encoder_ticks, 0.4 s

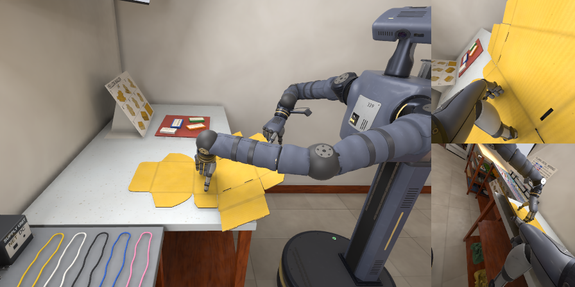R joints 45 67 -59 141 56 -53 22, 379 -134 861, 8 9 -99, 63 77 12, 96, tips 17 -31 114, 26 143 97, 5 41 64, -10 38 59, -21 38 55. L joints 73 12 -66 41 96 -74 -75, 665 62 819, 9 3 -99, 7 100 4, 83, tips 15 2 124, 21 -95 125, 4 -96 125, -13 -96 121, -27 -95 107. Torso joints 615. Base. Camera 685 814 1326, -5 -90 -43, -100 4 4
2563,2811,1372,3649,2683,1439,2295,96,17,-31,114,26,143,97,5,41,64,-10,38,59,-21,38,55,2877,2186,1292,2519,3138,1207,1198,83,15,2,124,21,-95,125,4,-96,125,-13,-96,121,-27,-95,107,615,0,0,2048

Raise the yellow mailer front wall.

2740,2714,1425,3556,2880,1243,2263,96,17,-31,114,27,143,98,5,40,63,-10,37,59,-21,38,55,2875,2173,1278,2500,3123,1210,1196,84,15,2,124,22,-97,125,4,-96,125,-12,-97,121,-27,-97,107,614,0,0,2048
